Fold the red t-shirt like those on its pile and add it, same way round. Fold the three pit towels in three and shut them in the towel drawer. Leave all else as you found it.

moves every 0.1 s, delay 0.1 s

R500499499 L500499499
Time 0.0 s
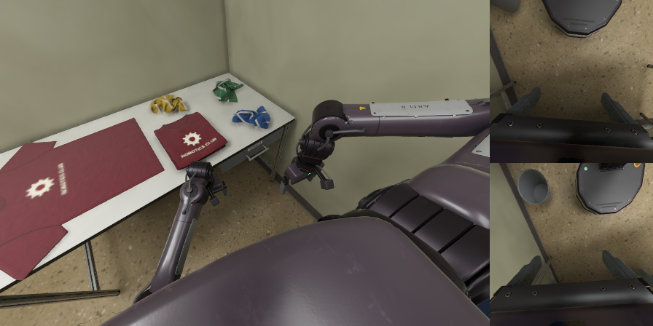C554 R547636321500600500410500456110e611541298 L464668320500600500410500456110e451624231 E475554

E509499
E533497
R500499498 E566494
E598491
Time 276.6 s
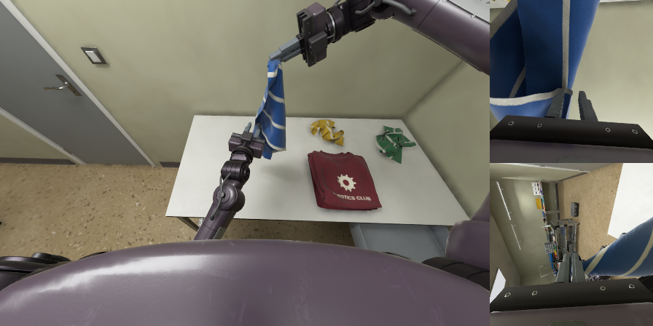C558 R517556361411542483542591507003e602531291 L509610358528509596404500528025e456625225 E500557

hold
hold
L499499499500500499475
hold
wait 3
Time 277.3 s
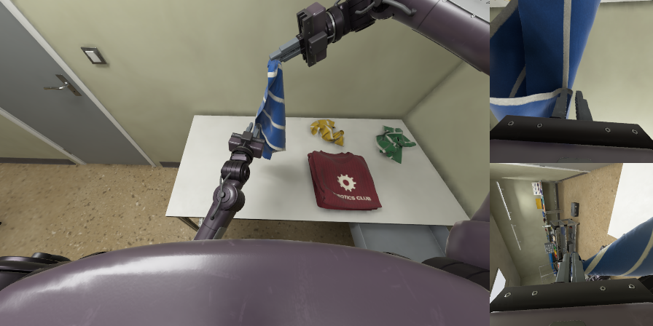C558 R517556361411542483542591507003e602531291 L509610358528508596404501528002e457625225 E500557

hold
hold
hold
hold
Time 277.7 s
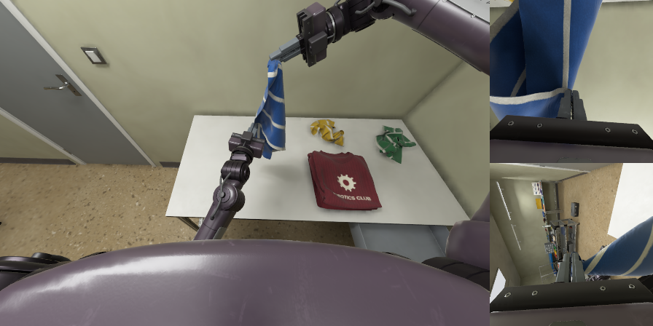C558 R517556361411542483542591507003e602531291 L509610358528508596404501528002e457625225 E500557

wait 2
R499499498500501500500 L498499498500500501500
R501500498500505500500 L494499498500501505500
R503501498500509499500 L489498499499502508500
R504502498499511499500 L487497499499502509500
R504502498499511499500 L487498499499502510500
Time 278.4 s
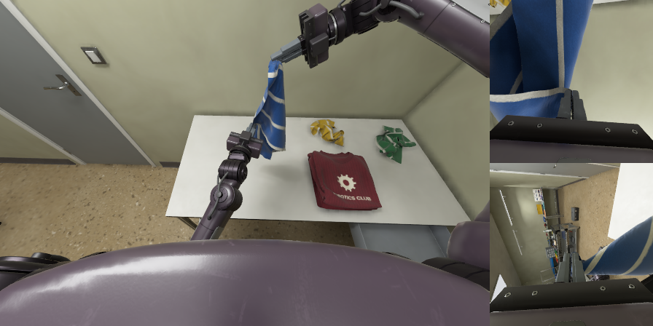C558 R518556361410543492543590503003e607534287 L506609358529512595405493530002e453625226 E500557

R504502499500511499500 L487498500499502510500
R504502500500511499500 L487498500499502510500
R503503499499511499500 L487497499499502510500
R503503498499512499500e510505488 L487497499499502510500
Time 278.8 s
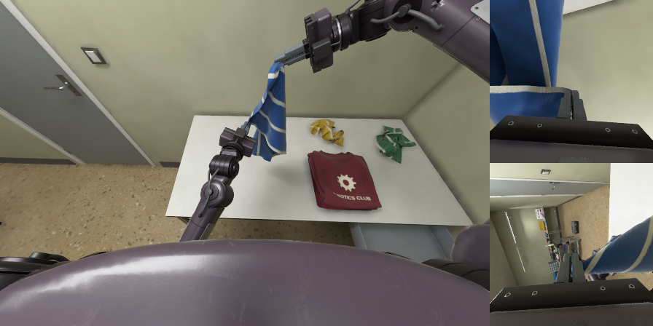C558 R520558362410544507544590495003e613538282 L501609358530518594408479533002e448626228 E500557

R504503498499512499500 L488496500499502509500
R504503498499511499500 L488496500499502510500
R503504499499511499500 L488496499499502510500
R503504499499511499500 L488496499499502510500
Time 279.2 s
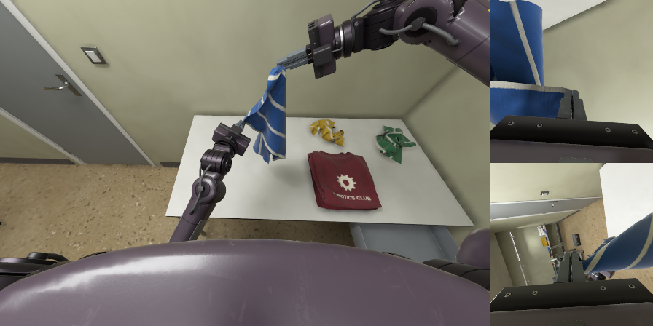C558 R522559362414545522543589485003e618540276 L496607358530524592414466537002e443626231 E500557

R503505499499511499500 L488495500499501510500
R503505498500511499500 L488495500499501510500
R503505498500511498500 L489495499498502510500
R503505499499511498500 L489495499498502510500
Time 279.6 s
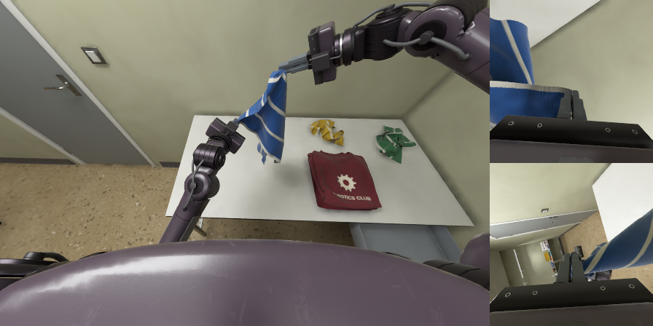C558 R524562362419547536541588477003e621542272 L491606359528531591421454540002e440626235 E500557

R502505499499511499500 L489494500499502509500
R502506498499512499500 L489494500499502509500
R502506498499512499500 L489495499499502510500
R502506498499511499500 L489494499499502510500
